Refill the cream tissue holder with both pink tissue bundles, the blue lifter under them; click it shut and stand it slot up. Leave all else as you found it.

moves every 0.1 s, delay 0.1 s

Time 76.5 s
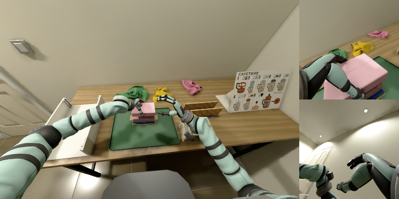C546 R511587323405520524491409541054t513506604i518572606m503572605e589619243 L489625350550587498502496400081t513510602i518411603m503412606e404587287 E496543

Rt500492500i500509500m500508500 L499505500502501499500
Rt500487500i500514500m500514500 L498512500503501499500
Rt500484497i500516497m500517498 L498514500
Rt500483494i500516494m500518495 L499513500501500499500
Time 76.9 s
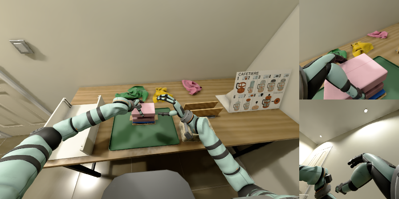C546 R511587323405520524491409541075t513496605i518584605m503583606e589619243 L488628350551586500501499400081t513510602i517411603m503412605e404590285 E496543

Rt499484492i500517491m500517492 L500507500
Rt498484489i500518488m500516489 L500502499
Rt500486489i500514489m500514489
Rm500509493
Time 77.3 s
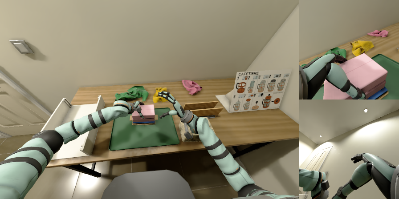C546 R511587323405520524491409541080t512475595i518604595m503604596e589619243 L488632350551586501501500400081t513510602i517411603m503412605e405592284 E496543

hold
Lt498496501i500503501
Re487506497
Re474512492
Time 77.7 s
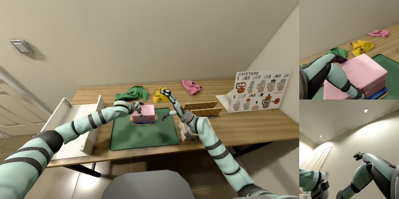C546 R511587323405520524491409541080t513469589i518610590m503610591e586620243 L488632350551586501501500400081t513511602i518411603m503412605e405592284 E496543

Re467513491
Re463511492
Re465508494
hold
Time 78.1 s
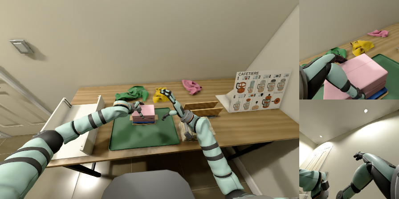C546 R511587323405520524491409541080t513469589i518610589m503611591e572625239 L488632350551586500501500400081t512511602i518411603m503412605e405592284 E496543

hold
hold
R514504499495501499500 L500498499t499497501i500502501m501504501
R527511499490502498500e520496489 L500497499t500499500i500501500m500501500
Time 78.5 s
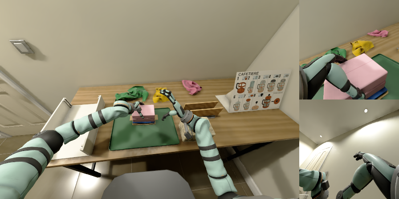C546 R512588323405521524491410542080t513469589i518610589m503611591e573625238 L488632350551586500501500400081t512511602i518411603m503412605e405592284 E496543

R537516498486502497500e526494485 L500497499t500501500i500500499m500499500
R542518498484503497500e533491484 L500497499t500501499i500499499m500499500
R545520499483504497500 L500496499t500501499i500498499m500499500
R546521499482504497500 L500494499t500501499i500497499m500498499
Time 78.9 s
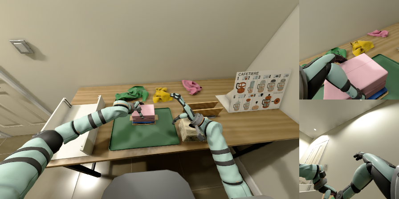C546 R529596323407530522490422561080t513469589i518610589m503611591e586621230 L488631350551586500501500400081t512513601i518410602m503410605e405591284 E496543

R545520499482504497500 L500482497t500505497i500493496m500493495
R545520499483503497500 L504471494501500498500t501513493i500487492m500485490
R545520499483503497500 L523479485501500495500t499516489i500484489m500482487
R545520499482504497500 L544494476500500492500t500512490m500486490e522516500
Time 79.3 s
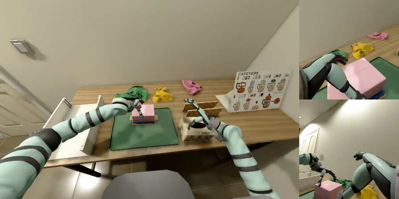C546 R549606322410539518491442581080t513469589i518610589m503611591e600612225 L490623349553585501502501400081t513522597i518400597m503400599e405591285 E496543

R545521500482504496500 L554502472500500490500e531523497
R545521500483503496500 L556504471500501489500
R545521499482504497500 L555504472501501489500i500499499
R545520499482504497500 L554504472501500490500
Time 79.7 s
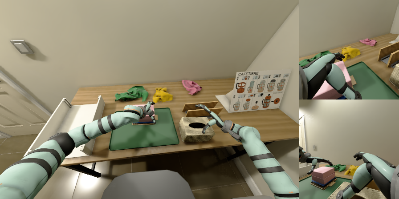C546 R569616322412546511493466594080t513469589i518610589m503611591e611603223 L514624336565576500501500400081t512531589i518391590m503389591e420602282 E496543

R544519499483503496500 L554504471500500490500t500501500e541522487
R542519499484503496500 L553504472500500490500e540518486
R536516500486503497500 L545503476501500491500e535515485
R528512500488503497500 L535502481501500493500e528510487
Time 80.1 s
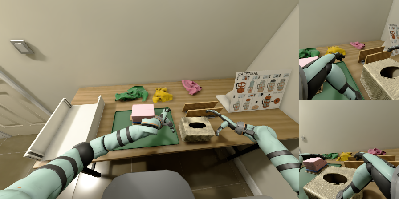C546 R589625321414551502497491600080t513469589i518610589m503611591e618594227 L538626324575566501501500400081t512531589i518390590m503389591e437610276 E496543

R514506499 L518501489500500496500
R503500499 L504499496500500498500
hold
L498498499
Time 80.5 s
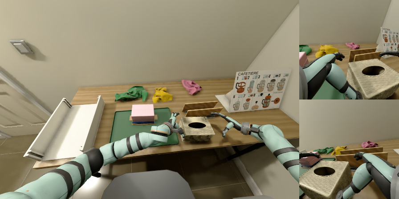C546 R594628321415553500499499600080t513469589i518610589m503611591e619592228 L545627321579561501501500400081t512531589i518390589m503389591e440612274 E496543

hold
hold
R496512498499500500500 L501512499
R492525498 L503525500
